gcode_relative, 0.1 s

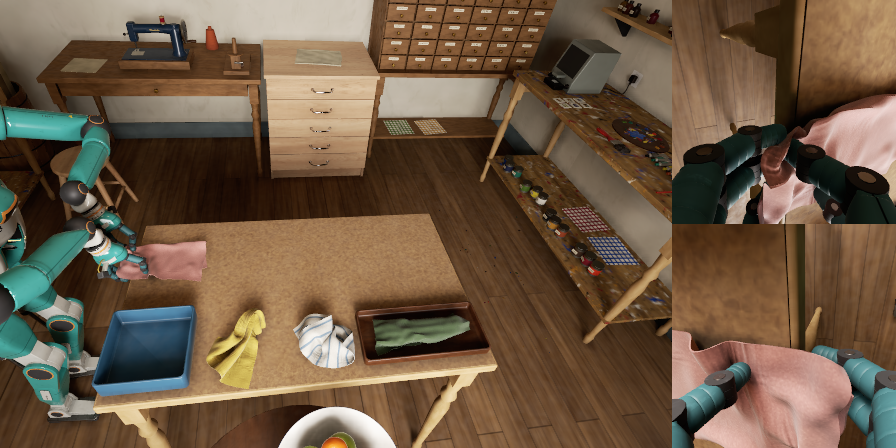R 445 -47 6, 29 14 -95, -96 0 -29, 47, tips 0 -35 145, 12 29 147, -12 29 147. L 419 45 20, 44 -15 -88, 89 1 45, 0, tips 0 5 143, 12 -6 145, -12 -6 145. Base. Camera 896 -891 1000, 14 71 -69, 99 -13 7

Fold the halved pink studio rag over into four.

T1 G91 G1 X0.0 Y0.0 Z0.0 A0.0 B0.0 C0.0 S30.0
T1 M100 (thumb) 0.0 2.4 -1.1
T1 M100 (index) 0.0 -2.0 -1.1
T1 M100 (middle) 0.0 -3.0 -1.1
T2 G91 G1 X0.0 Y0.0 Z0.0 A0.0 B0.0 C0.0 S0.4
